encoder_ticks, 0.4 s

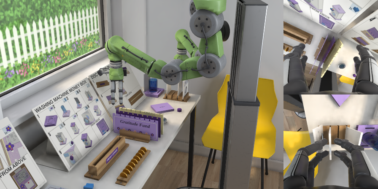R joints 65 -57 72 91 51 -134 0, 187 -416 144, 2 0 -100, 97 -26 2, 15, tips 18 -15 146, 18 16 146, -18 16 146, -18 -14 147. L joints -19 -11 69 55 118 150 -123, 484 61 201, 0 0 -100, 18 -98 0, 126, tips 18 74 147, 18 -74 147, -18 -74 147, -18 74 147. Torso joints 782. Base. Camera 157 1512 812, 13 -92 -38, -99 -14 -1
2791,1395,2871,3087,2626,524,2045,15,18,-15,146,18,16,146,-18,16,146,-18,-14,147,1837,1928,2828,2679,3396,3753,650,126,18,74,147,18,-74,147,-18,-74,147,-18,74,147,782,0,0,2048

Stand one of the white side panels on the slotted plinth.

2791,1397,2865,3088,2622,531,2041,3,18,-9,146,18,10,146,-18,9,146,-18,-7,147,1837,1928,2828,2679,3395,3753,651,126,18,74,147,18,-74,147,-18,-74,147,-18,74,147,782,0,0,2048
